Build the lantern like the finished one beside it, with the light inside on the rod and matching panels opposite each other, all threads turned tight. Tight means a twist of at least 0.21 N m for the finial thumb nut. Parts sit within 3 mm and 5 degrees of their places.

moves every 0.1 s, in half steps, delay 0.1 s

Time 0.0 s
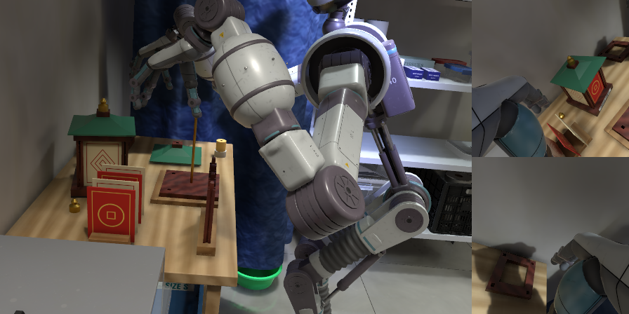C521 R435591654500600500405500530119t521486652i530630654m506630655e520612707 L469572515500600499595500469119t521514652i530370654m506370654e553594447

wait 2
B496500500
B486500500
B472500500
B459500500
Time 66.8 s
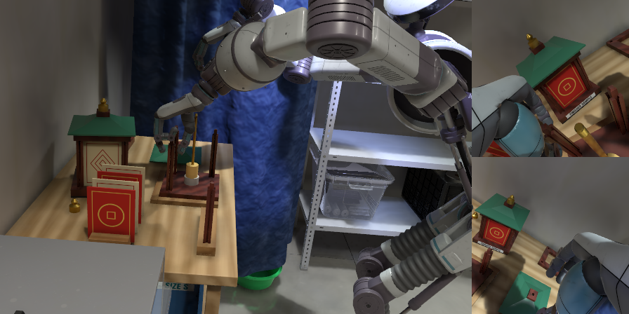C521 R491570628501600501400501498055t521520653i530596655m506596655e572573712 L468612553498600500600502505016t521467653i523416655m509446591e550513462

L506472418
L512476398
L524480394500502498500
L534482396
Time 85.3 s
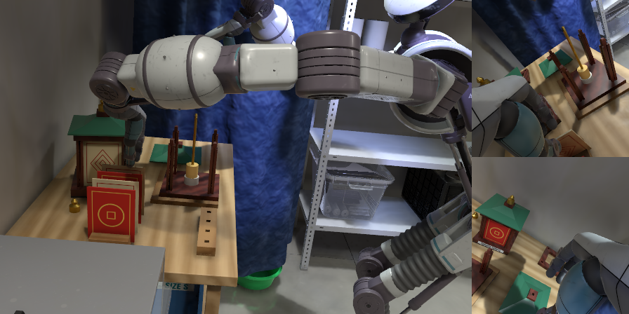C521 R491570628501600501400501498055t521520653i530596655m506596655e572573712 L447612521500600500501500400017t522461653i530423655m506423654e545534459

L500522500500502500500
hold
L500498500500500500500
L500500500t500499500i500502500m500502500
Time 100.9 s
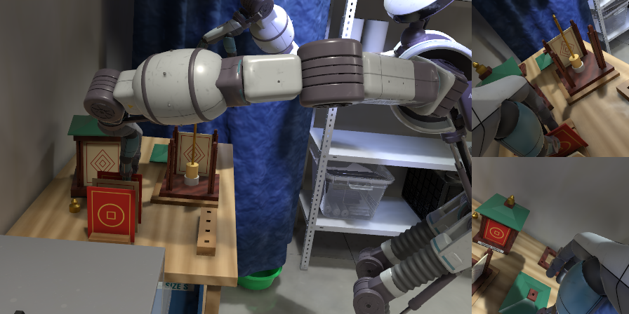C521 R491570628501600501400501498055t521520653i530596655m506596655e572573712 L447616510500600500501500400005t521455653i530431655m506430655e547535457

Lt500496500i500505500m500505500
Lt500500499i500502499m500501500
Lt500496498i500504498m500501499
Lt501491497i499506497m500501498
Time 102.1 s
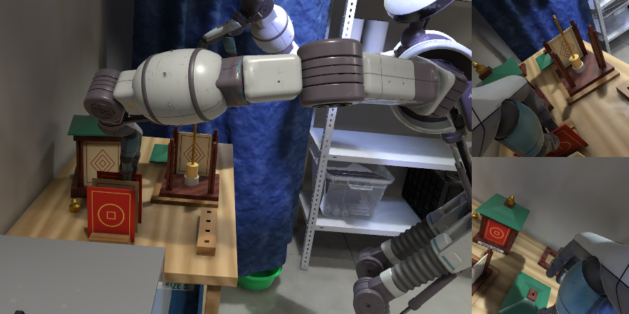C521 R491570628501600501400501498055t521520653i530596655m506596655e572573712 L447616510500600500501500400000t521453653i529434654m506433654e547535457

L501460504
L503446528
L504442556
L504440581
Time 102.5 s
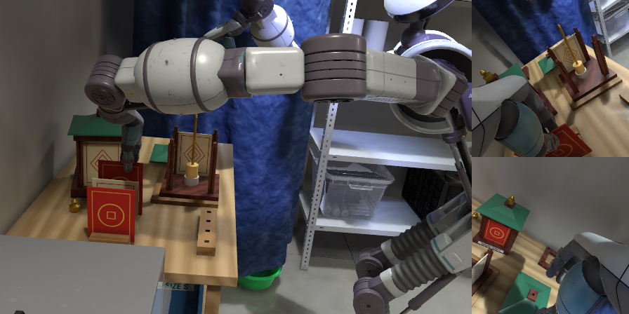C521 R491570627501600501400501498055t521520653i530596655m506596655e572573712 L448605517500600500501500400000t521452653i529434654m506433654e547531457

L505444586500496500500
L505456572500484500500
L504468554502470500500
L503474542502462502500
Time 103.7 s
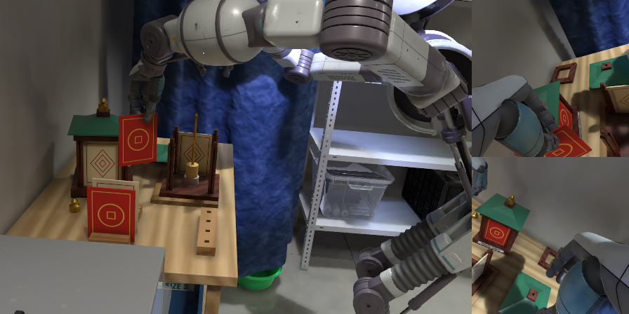C521 R491570628501600501400501498055t521520653i530596655m506596655e572573712 L451587547498600501564502423000t521452653i529434654m506433654e555509458

L516474544500460502500
L518474544500460502500
L520474541502460502500
L523474539500460502500e518406566
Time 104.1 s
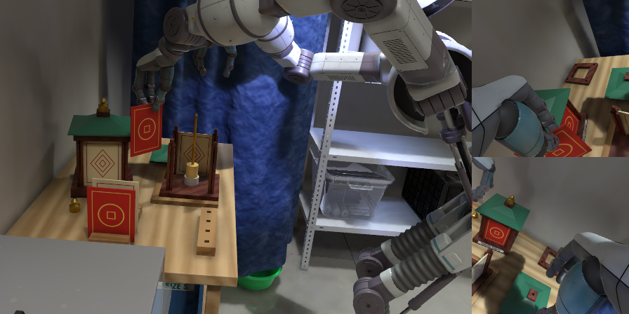C521 R491570628501600501400501498055t521520653i530596655m506596655e572573712 L455582556496600501583503444000t521452653i529434654m506433654e558489469

L523474539500460502500e515434550
L523476539500460502500e506464531
L523476539502460502500e499486518
L523476537502460502500e492500512
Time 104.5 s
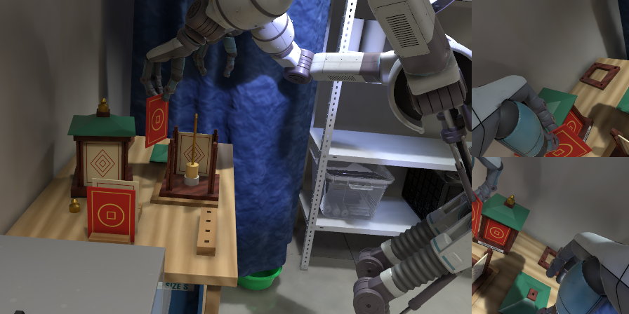C521 R491570628501600501400501498055t521520653i530596655m506596655e572573712 L460576564494600500595505469000t521452653i529434654m506433654e560480477

L525478538500460502500e484508511
L523476539500460502500e476512514
L525480540500462502500e473514517
L523486537500472500500e472518515
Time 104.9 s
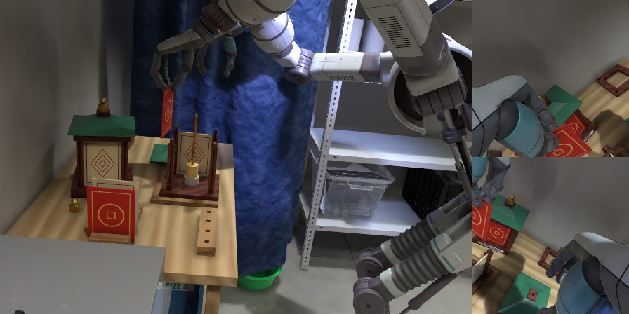C521 R491570628501600501400501498055t521520653i530596655m506596655e572573712 L464571571493600499600507497000t521452653i529434654m506433654e556482479

L520494531500482500500e475520510
L509498517e485514505
hold
hold
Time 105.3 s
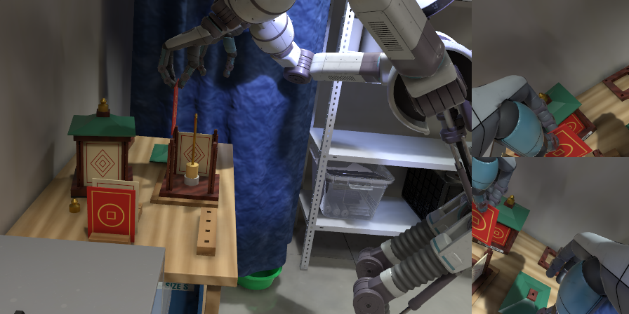C521 R491570628501600501400501498055t521520653i530596655m506596655e572573712 L467571575492600498600508505000t521452653i529434654m506433654e552485480

L502500500
hold
hold
hold
hold
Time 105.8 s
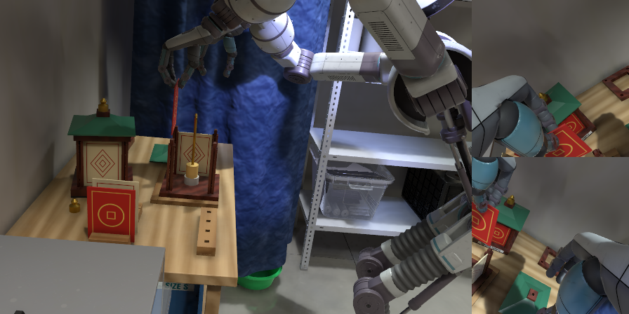C521 R491570628501600501400501498055t521520653i530596655m506596655e572573712 L467571575493600498600507504000t521452653i529434654m506433654e552485480

hold
hold
Lt502490497
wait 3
L500500500500500498500
L498500500497500496500
L498506500497502496500
L500510502
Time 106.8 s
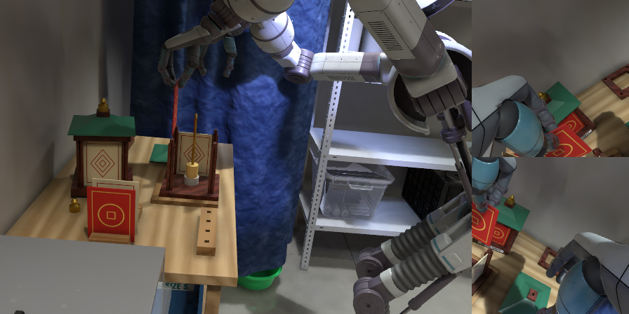C521 R491570628501600501400501498055t521520653i530596655m506596655e572573712 L467571575494600497600506504000t521452653i529434654m506433654e552485481

L500512500
L500512500
L500512500
L500514500
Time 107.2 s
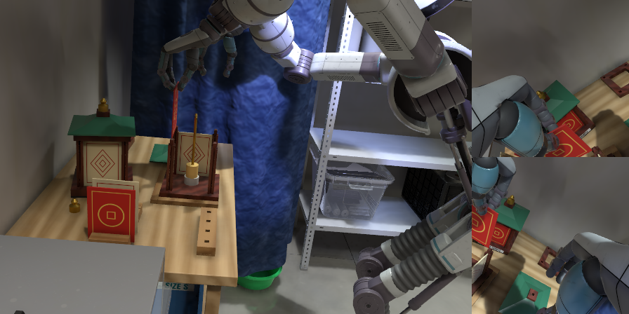C521 R491570628501600501400501498055t521520653i530596655m506596655e572573712 L467573575495600497600505504000t521452653i529434654m506433654e551485481

L500512500
L500512500
L500512500
L500512500
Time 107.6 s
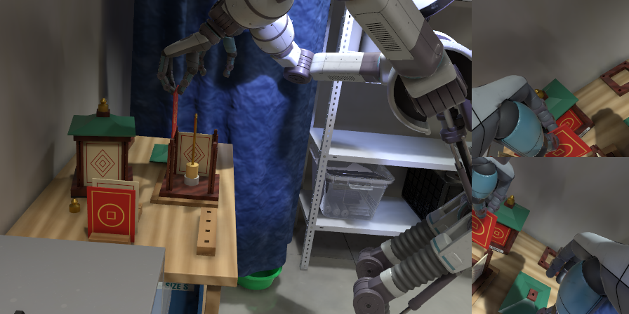C521 R491570628501600501400501498055t521520653i530596655m506596655e572573712 L467576575495600497600505504000t521452653i529434654m506433654e550486482

L500512500
L500512500
L500512500
L500510500
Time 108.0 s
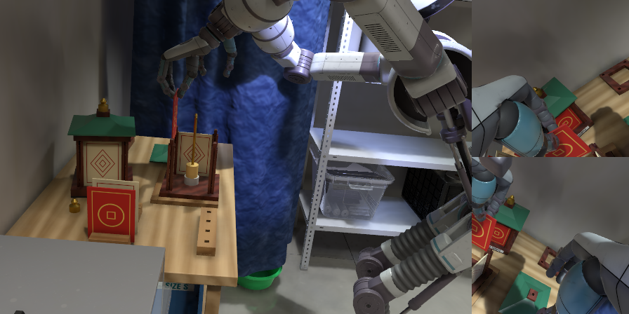C521 R491570628501600501400501498055t521520653i530596655m506596655e572573712 L467579575495600497600506504000t521452653i529434654m506433654e550487482

L500506500
hold
hold
L502522500
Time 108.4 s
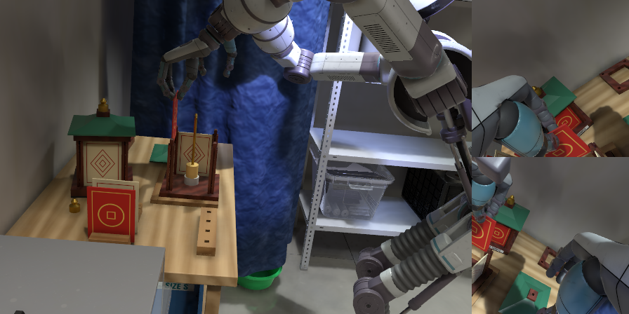C521 R491570628501600501400501498055t521520653i530596655m506596655e572573712 L467579575495600497600506504000t521452653i529434654m506433654e549487482

L502546500
L500570500
L498580500
L500588500e464560494
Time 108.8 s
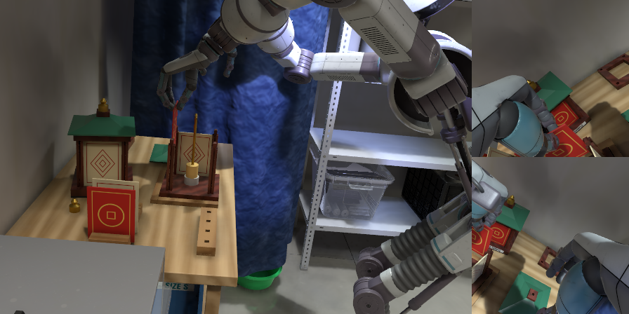C521 R491570628501600501400501498055t521520653i530596655m506596655e572573712 L467594575495600497600505503000t521452653i529434654m506433654e545491484

L500588500e464568490
L500580498e469556497
L500566498500500502500e477536506
L502544500
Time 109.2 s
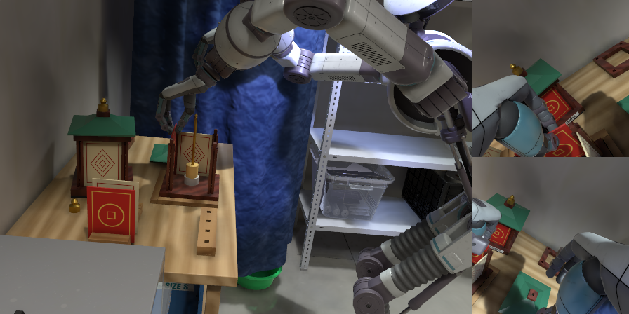C521 R491570627501600501400501498055t521520653i530596655m506596655e572573712 L467608575494600497600506504000t521452653i529434654m506433654e539502483

L502528502t502493498i500505498m500502499
L500512502t501498500i500502500m500501500
L500506500t500501500i500499500m500499500
hold
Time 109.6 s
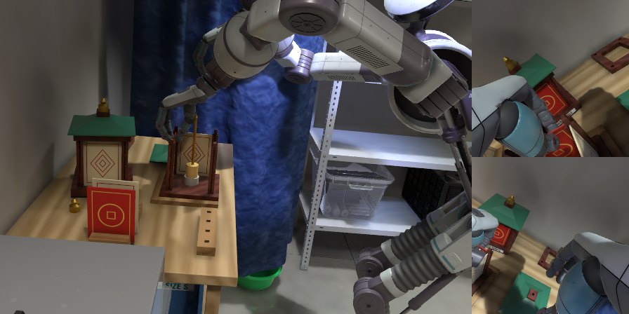C521 R491570628501600501400501498055t521520653i530596655m506596655e572573712 L467612575494600497600506504000t521453653i530433655m506432654e538504484

Lt500501500m500499500
Li500499500m500499500
Lt500503500i500497500m500497500
Lt500506500i500493500m500494500
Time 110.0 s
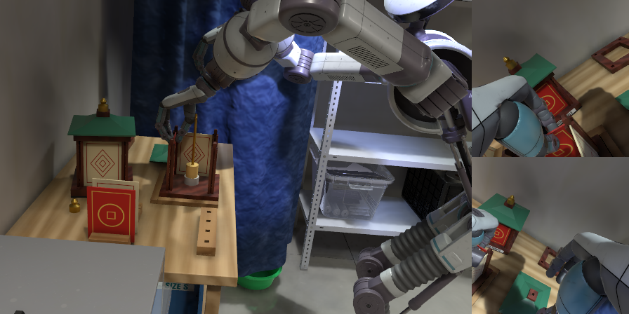C521 R491570628501600501400501498055t521520653i530596655m506596655e572573712 L467612575494600497600506504004t521455653i530431655m506430654e538504484

Lt500505500
Lt500502500
hold
hold
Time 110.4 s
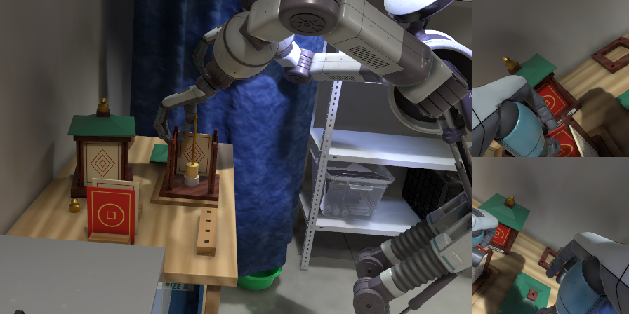C521 R491570628501600501400501498055t521520653i530596655m506596655e572573712 L467612575494600497600506504013t521459653i530425655m506425654e538504484

L500496500
L500474500500504500500
L500448500500512500500
L500426500500522498500
L500414498500532498500
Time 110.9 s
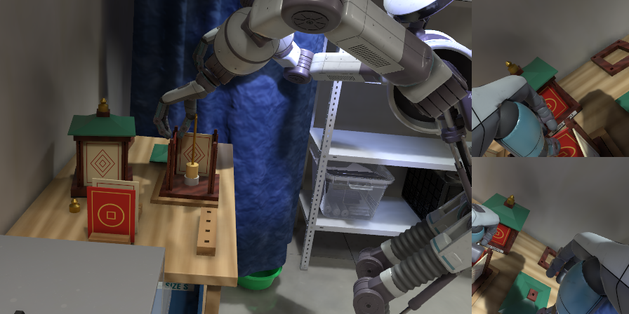C521 R491570628501600501400501498055t521520653i530596655m506596655e572573712 L467605575494600497600506498013t521459653i530425655m506425654e541501480

L497408494500538498500
L496408489500540498500t500502500i500498500m500498500
L486420470500540498500
L479438449500540498500e543522433
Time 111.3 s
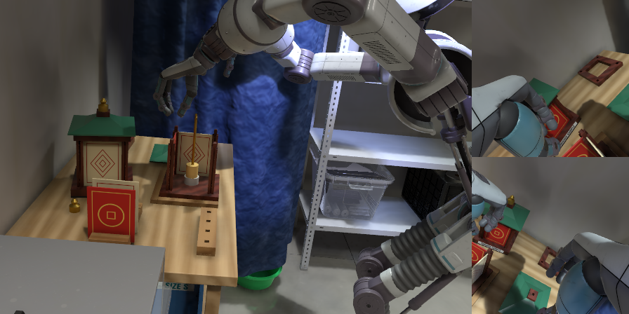C521 R491570628501600501400501498055t521520653i530596655m506596655e572573712 L466587574495600498596504472015t521460653i530424654m506424654e551497471

L471472428500538498500
L469500416502538498500
L466520415500538498500
L466528415500540498500
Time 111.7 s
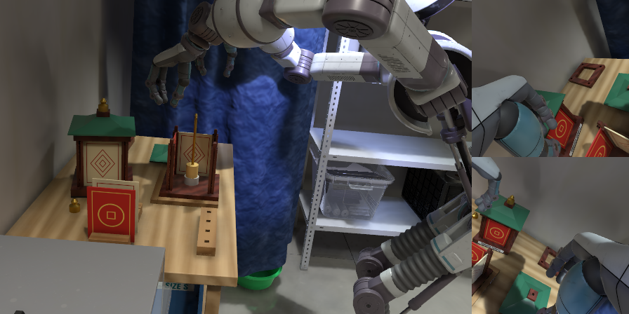C521 R491570628501600501400501498055t521520653i530596655m506596655e572573712 L461582559496600499585503447017t521461653i530423655m506423654e557507457

L467530419500540498500
L469530418500538498500
L469532418498538498500
L469532416498540498500
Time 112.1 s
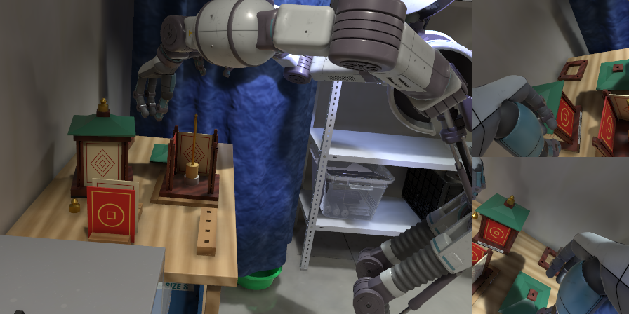C521 R491570628501600501400501498055t521520653i530596655m506596655e572573712 L455588543497600500567502426017t521461653i530423655m506423654e558520450

L467532417498540498500
L467530419498540498500
L467530420498540498500
L469530420500538498500
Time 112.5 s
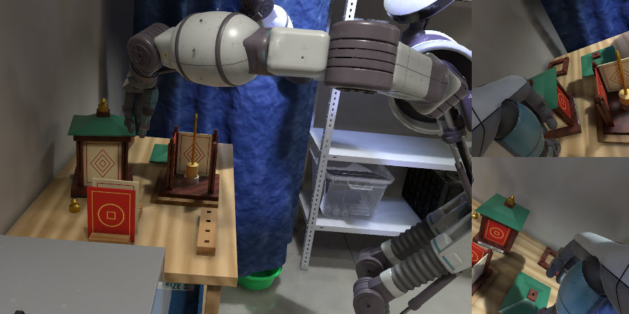C521 R491570628501600501400501498055t521520653i530596655m506596655e572573712 L448594526498600500543501410017t521461653i530423655m506423654e555528450

L469532418498538498500
L469532418498540498500
L467534420498540498500
L470536426498536498500
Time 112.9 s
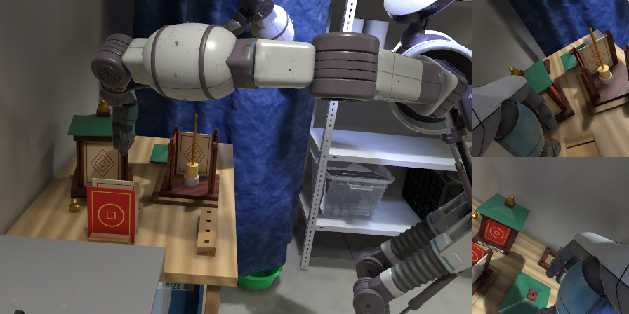C521 R491570628501600501400501498055t521520653i530596655m506596655e572573712 L442600509499600501517501401017t521461653i530423655m506423654e548533456

L478536443496524499500
L485530462496512499500
L493518483
hold
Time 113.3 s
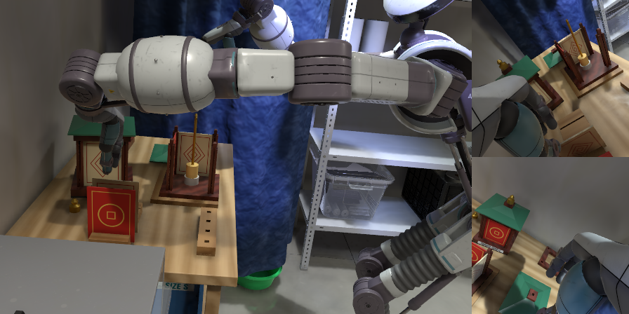C521 R491570628501600501400501498055t521520653i530596655m506596655e572573712 L438607499500600500502500400017t521461653i530423655m506423654e542537462

hold
hold
hold
L500520500500502500500
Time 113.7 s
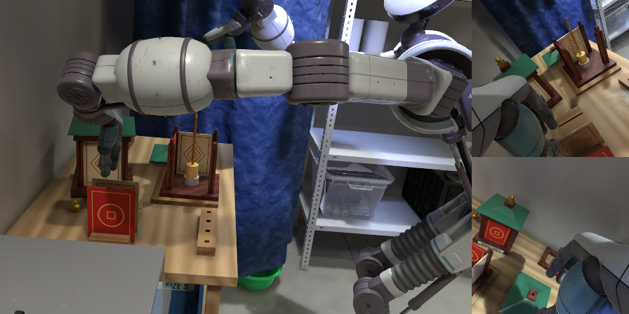C521 R491570628501600501400501498055t521520653i530596655m506596655e572573712 L438607498500600499502499400017t521461653i530423655m506423654e542536462

L500540500502502500500
L500548500
L500540500
L500524502
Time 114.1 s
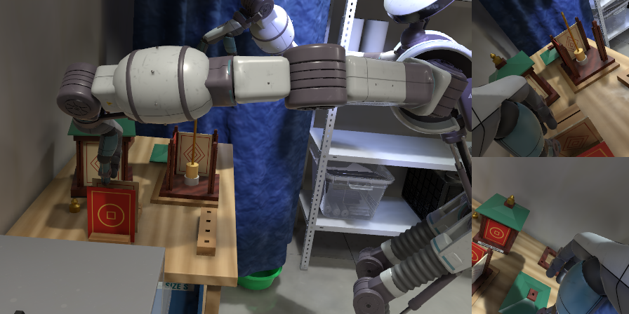C521 R491570628501600501400501498055t521520653i530596655m506596655e572573712 L438614498501600500501500400017t521461653i530423655m506423654e541540463

hold
hold
Lt500499500i500502500m500501500
Lt500496500i500505500m500505500
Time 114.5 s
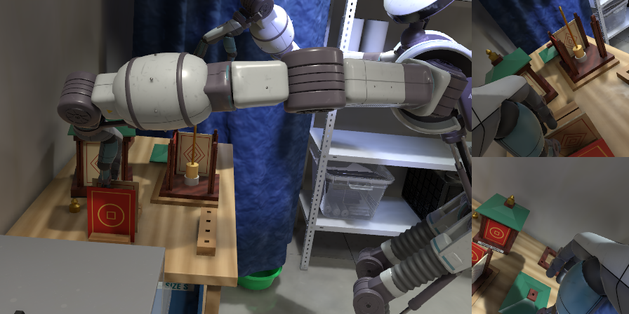C521 R491570628501600501400501498055t521520653i530596655m506596655e572573712 L438616499500600500501500400017t521461653i530423655m506423654e541540463

hold
Lt500496500i500505500m500505500
Lt500496500i500505500m500505500
Li500505500m500505500
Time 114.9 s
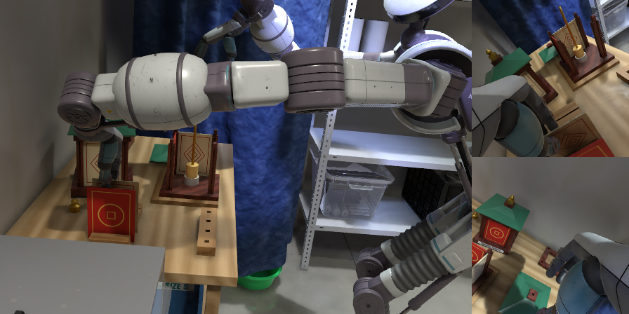C521 R491570628501600501400501498055t521520653i530596655m506596655e572573712 L438616499500600500501500400007t521457653i530429655m506429654e541540463

Lt500496500i500506500m500505500
Lt500496500m500504500
Lt500499499i500502499m500500499
Lt501494498i500503498m500501499
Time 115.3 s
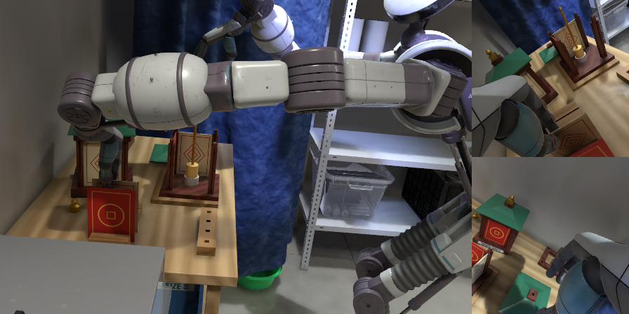C521 R491570628501600501400501498055t521520653i530596655m506596655e572573712 L438616499500600500501500400000t521454654i530434655m506434655e541540463

Lt501489496i500506497m500502498
hold
Lt501490497i500507498m500504499
hold
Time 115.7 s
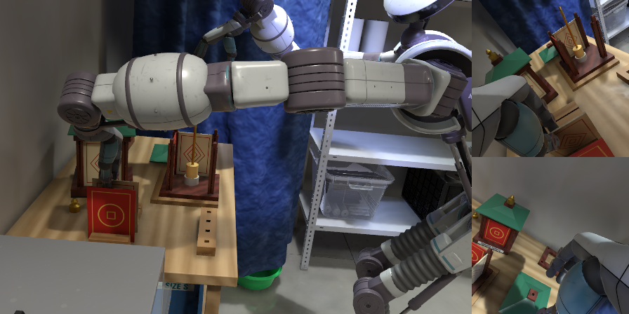C521 R491570628501600501400501498055t521520653i530596655m506596655e572573712 L438616499500600500501500400000t521453652i530434654m506433654e541540463

Li499507497
Lm500503498
hold
hold
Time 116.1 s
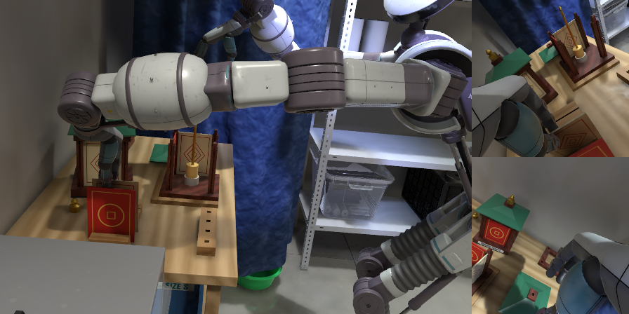C521 R491570628501600501400501498055t521520653i530596655m506596655e572573712 L438616499500600500501500400000t521453653i529434654m506434654e541540463

L500496500
L500480500
L502460502
L514448520
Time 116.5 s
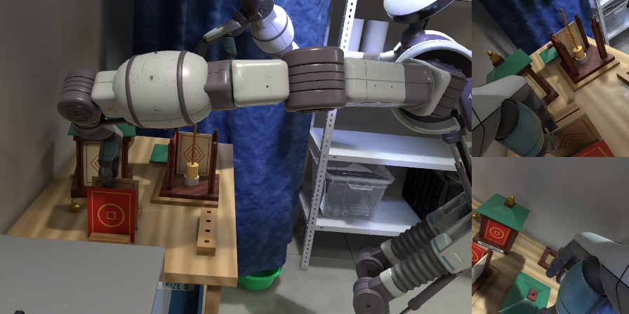C521 R491570628501600501400501498055t521520653i530596655m506596655e572573712 L438612499501600500501500400000t521453653i529434654m506434654e541539462

L529444539
L543442559502500500500
L552440572
L557442579504498501500
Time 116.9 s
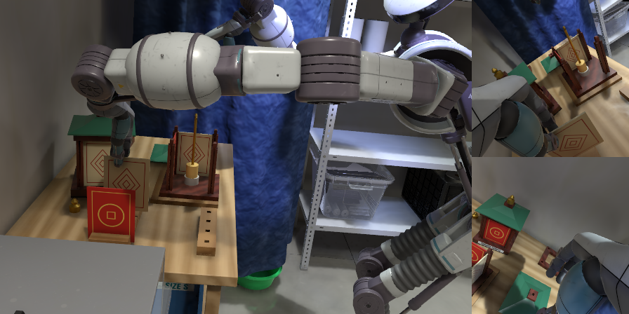C521 R491570628501600501400501498055t521520653i530596655m506596655e572573712 L447599512500600500501500400000t521453653i529434654m506434654e548533457

L557442581
L557444579
L557444579504500499500
L557444579506500499500
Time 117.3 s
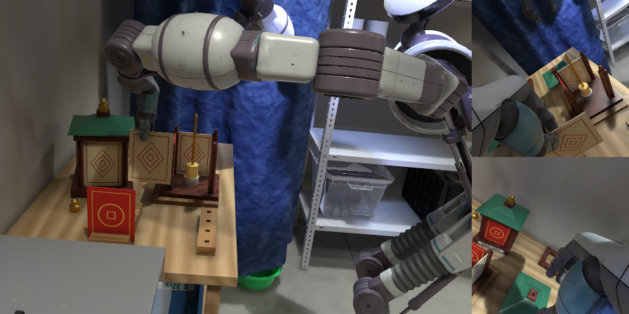C521 R491570628501600501400501498055t521520653i530596655m506596655e572573712 L457589526499600501502501400000t521453653i529434654m506434654e554529451

L557444579506498499500
L557444579
L557444579504500501500
L555446578504500501500
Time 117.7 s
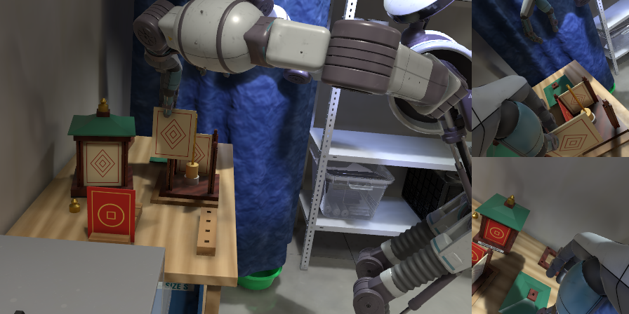C521 R491570628501600501400501498055t521520653i530596655m506596655e572573712 L469578542498600504503504400000t521453653i529434654m506434654e557525450

L552452572504498499500e504490499
L541468558e500492502
L528484542504500499500
L514496520
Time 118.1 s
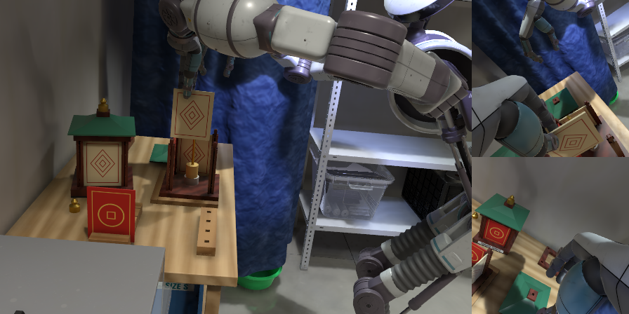C521 R491570628501600501400501498055t521520653i530596655m506596655e572573712 L478571555498600505504505400000t521453653i529434654m506434654e558522450

hold
L500500500
hold
hold
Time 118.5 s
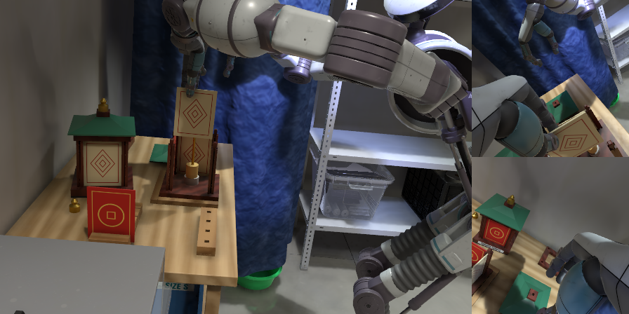C521 R491570628501600501400501498055t521520653i530596655m506596655e572573712 L478571556498600506504506400000t521453653i529434654m506434654e558522450

hold
L500500500498502498500
L498500500493506495500
L498500502493506495500
L498502502495504497500
